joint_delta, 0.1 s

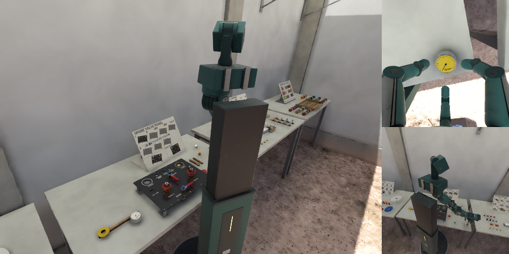R joints 67 40 44 32 -112 57, 306 -386 82, -3 6 -100, -47 -88 -4, 69, tips 0 -43 153, 37 21 153, -37 21 153. Torso joints 796. Base. Camera -727 491 899, 83 -38 -42, -40 -92 4

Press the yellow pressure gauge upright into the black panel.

R508445602532520571501t500500500i500500500m500500500 B500500500
